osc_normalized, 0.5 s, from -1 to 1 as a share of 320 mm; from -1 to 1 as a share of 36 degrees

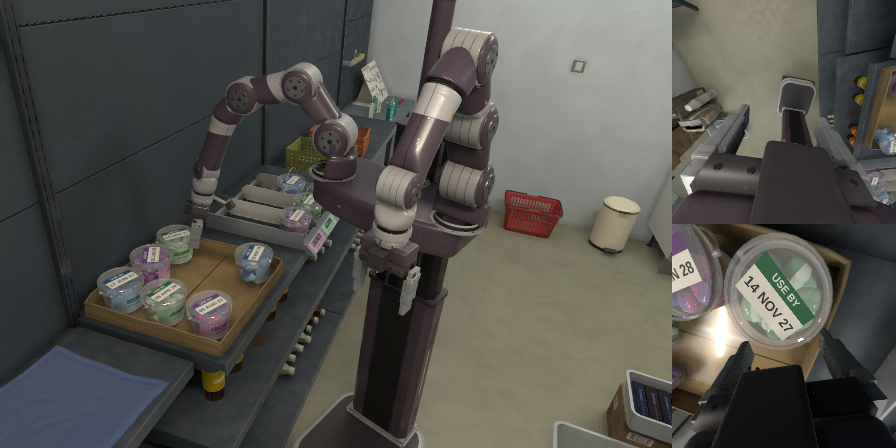R 256 -552 83, 21 -4 -98, -68 -72 -12, 94. L 399 198 342, 0 0 -100, 0 -100 0, 94. Base. Camera 1075 550 905, -72 -50 -49, -61 79 9

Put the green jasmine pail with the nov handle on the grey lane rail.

[-0.002, -0.023, 0.070, -0.009, 0.082, 0.205, -1.00, -0.001, 0.002, 0.000, 0.000, 0.000, 0.000, -1.00, 0.000, 0.000, 0.000]
